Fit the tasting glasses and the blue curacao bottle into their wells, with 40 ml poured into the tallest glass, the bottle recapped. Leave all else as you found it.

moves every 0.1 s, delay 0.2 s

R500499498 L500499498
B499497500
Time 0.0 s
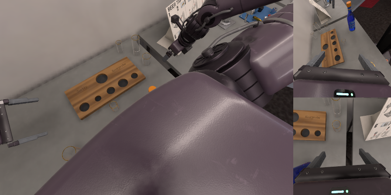C563 R535629378478592533573493568110e592514318 L411612292561565545530534411110e385541187 E450564

B498488500
B496477500
R504501502 B493467500
B491458500
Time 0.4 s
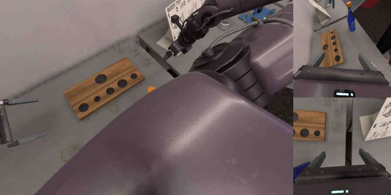C563 R535628379478592534573492568110e594514320 L412612292561564545530534411110e388541189 E450564

B491452500
L503499501 B491449500
B490449500
B490452500
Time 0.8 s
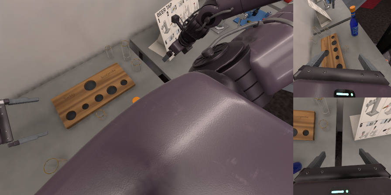C563 R535629378478592533573493568110e592514318 L411611292561565545529534411110e385541187 E450564

B492457500
B494464500
B495473500
B497485500
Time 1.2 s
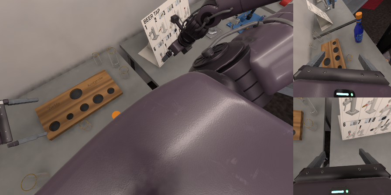C563 R534629378478592533573493568110e590514316 L411612292561565545529534411110e383541185 E450564

B499495500
hold
hold
hold
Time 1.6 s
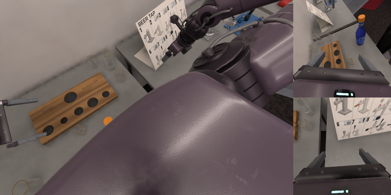C563 R534629378478592533573493568110e592514318 L411612292561565545530534411110e386541187 E450564

hold
hold
hold
hold
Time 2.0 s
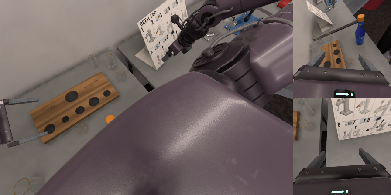C563 R535629378478592533573493568110e592514318 L411612292561565545529534411110e385541187 E450564

hold
hold
R500502499 L500502498
R501508499e500510502 L501508499e500509502
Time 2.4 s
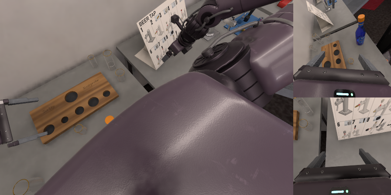C563 R534629378478592533573493568110e592514318 L411612292561565545529534411110e386541187 E450564

R501515499e500517501 L501515499e500517502
R501521499e499522502 L501521499e500521502
R500525499e499524504 L500525499e499522503
R500523498e500524503 L500523499e500522502
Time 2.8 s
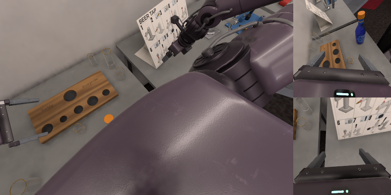C563 R534630378478592533573493568110e592514319 L411613292561565545529534411110e385542187 E450564

R501519498e500522501 L500520498e500521502
R501518498e500520501 L501519498e500520501
R500518499e499521502 L501519498e500520502
R500518499e500521501 L500518498e500520502
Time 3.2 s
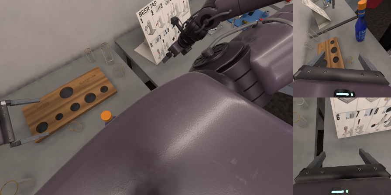C563 R535631378478592533573493568110e592513319 L412613292561565545529534411110e385541188 E450564

R500518499e500521501 L500518499e500520502
R500517499e500520501 L500518499e500519502
R500514498e500518499 L500514499e500517501
R501507498e500512498 L500507498e500512500
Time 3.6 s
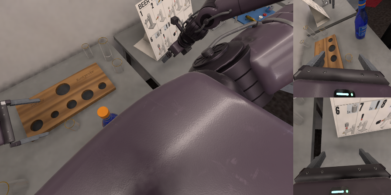C563 R534631378478592533573493568110e592515319 L411613292561565545529534411110e385542188 E450564

hold
hold
hold
hold
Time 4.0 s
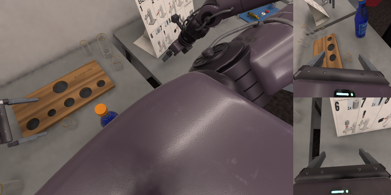C563 R535629378478592533573493568110e592514318 L411612292561565545530534411110e385541187 E450564

R500498499500500500460 L500500499500499500500
R499489501502500502460 L499498497500496499500
R497478503503499505460 L497496495500492498500
R494465505505498509500 L496496494500489497500
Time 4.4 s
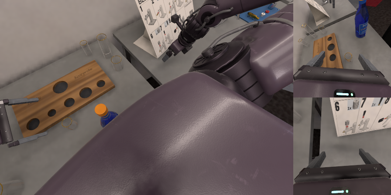C563 R534627378477591534573493568110e592513316 L411611292560565547532534412110e386542185 E450564

R490453511508497512463 L495496493499489497500
R485448519511496516500 L494495493499487496500
R479446526513494520500 L493495493499484496500
R476450523515493526500e517519481 L493495492499483495500
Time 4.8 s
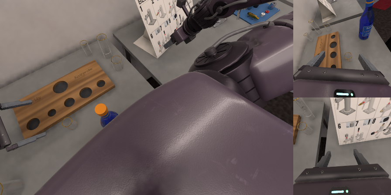C563 R530608385460581543571498571066e595508305 L409610290554563556549531419110e388544178 E450564

R474455514516493531500 L492493492500482495500
R468456499517493532500 L492494491499482495500
R461455485517493531500 L492494491499482495500
R454455482516494528500 L491494491499482495500
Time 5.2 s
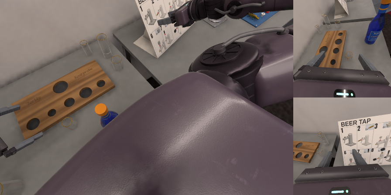C563 R515585390424538553560509580066e602518297 L404607286540560570574524437110e392546166 E450564

R449457487515496525500 L490494491499482495500
R446466497511497519500 L490495491499482496500
R443475505507498513500e489531548 L491494491499482496500
R442486510502499507500e481530551 L492494491499482495500
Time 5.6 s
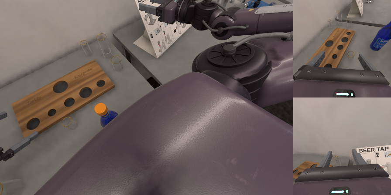C563 R495569387415503552552510585066e604531306 L400605283525559577589518457110e397547157 E450564

R441496512497499502500 L492494490499482495500
R441505513492500496500 L491494489499482495500
R442513514488502491500 L491494489499483495500
R446524515485506487500 L492495489499483496500
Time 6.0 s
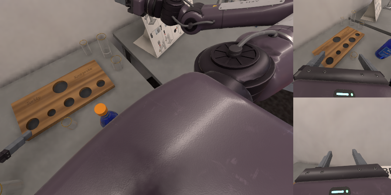C563 R469566393414501551550515585066e594541327 L396602279507559580598510484110e403547149 E450564

R451534514484509486500 L492495490500484496500
R456542511484512486500 L494496492500487496500
R460547506484515485500e440511536 L495496493499489497500
R462550501486516484500e432510531 L495496493499490498500
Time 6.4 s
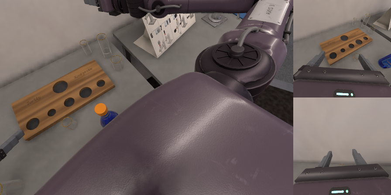C563 R444583401426533558566524571066e575549346 L393600275491561579600502510110e407547145 E450564

R463550498489517483500 L496497493500491498500
R466551494493518483500 L498498495500494499500
R469549491497519484500 L500499498
R478547488500517486500
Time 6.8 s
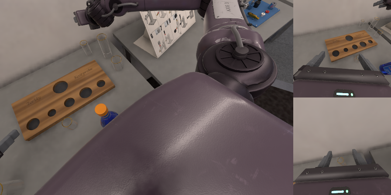C563 R428605400453556568586515548066e543555357 L391599273483561577598500521110e408547144 E450564

R486543486502515489500
R495534488502511493500
R499523491501507496500
R502511496501504498500 L503499500500500500500
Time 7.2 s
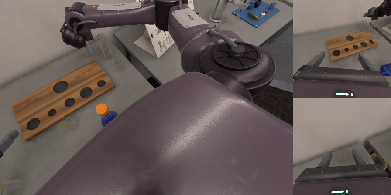C563 R422622395475560576595501530066e519564354 L392599273484561577598500521110e409547144 E450564

L502499500
hold
R501500500
hold
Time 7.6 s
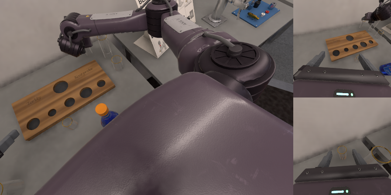C563 R421624395477560577596500528066e515566353 L391599273484561577598500521110e409547144 E450564

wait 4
R503498500 L503499500
hold
hold
hold
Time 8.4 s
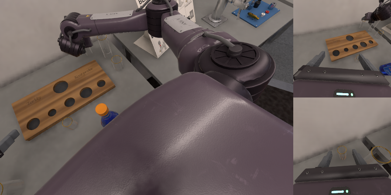C563 R422624395477560577596500528066e515566353 L392599273484561577598500521110e409547144 E450564

R499508506 L501499500
R497517512
R497523516
R496525518
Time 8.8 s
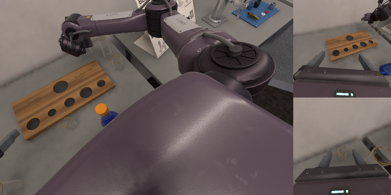C563 R421627398478560577596500528066e514566353 L392599273484561577598500521110e408547144 E450564

R497521515
R498515510500500500466
R499512507
R499509507
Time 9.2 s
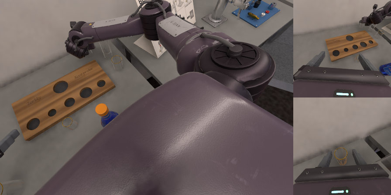C563 R419637404478560577596500528066e510567351 L392599273484561577598500521110e409547144 E450564

R500505504
hold
hold
hold
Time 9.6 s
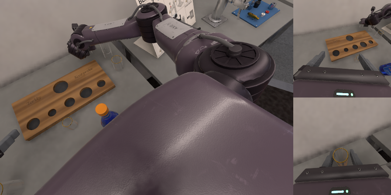C563 R418640406478560577596500528036e509568350 L392599273484561577598500521110e409547144 E450564

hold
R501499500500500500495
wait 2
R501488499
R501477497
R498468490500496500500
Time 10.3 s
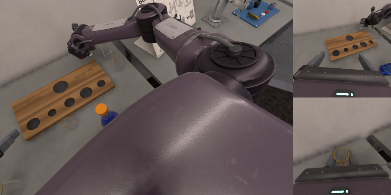C563 R418640406478560577596499528036e509567350 L392599273484561577598500521110e409547144 E450564

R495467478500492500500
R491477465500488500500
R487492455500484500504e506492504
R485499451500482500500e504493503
